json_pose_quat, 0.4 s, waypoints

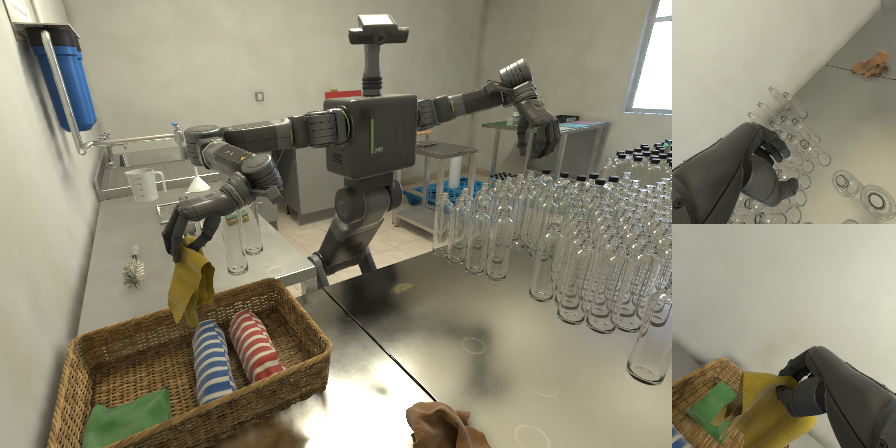R 277 -707 305, 3 -50 -86, 6 -86 50, 0, tips 17 48 121, 23 60 126, 4 56 125, -13 52 122, -28 54 109. L 441 180 394, 0 0 -100, -96 27 0, 31, tips 15 -24 125, 21 -70 126, 4 -70 126, -13 -71 121, -28 -73 109. Base. Camera 946 -805 604, -77 51 -38, 57 82 -4
{"right": {"position": [0.277, -0.707, 0.305], "rotation": [0.261, 0.965, 0.034, 0.004], "gripper": 0.000, "thumb": [0.017, 0.048, 0.121], "index": [0.023, 0.060, 0.126], "middle": [0.004, 0.056, 0.125], "ring": [-0.013, 0.052, 0.122], "little": [-0.028, 0.054, 0.109]}, "left": {"position": [0.441, 0.180, 0.394], "rotation": [0.001, -0.602, 0.798, 0.000], "gripper": 0.031, "thumb": [0.015, -0.024, 0.125], "index": [0.021, -0.070, 0.126], "middle": [0.004, -0.070, 0.126], "ring": [-0.013, -0.071, 0.121], "little": [-0.028, -0.073, 0.109]}, "base": [0.000, 0.000, 0.000]}

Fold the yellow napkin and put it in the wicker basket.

{"right": {"position": [0.316, -0.651, 0.340], "rotation": [0.242, 0.965, 0.098, 0.026], "thumb": [0.019, 0.068, 0.111], "index": [0.020, 0.040, 0.118], "middle": [0.004, 0.050, 0.122]}, "left": {"position": [0.440, 0.180, 0.394], "gripper": 0.032, "thumb": [0.015, -0.023, 0.125]}}
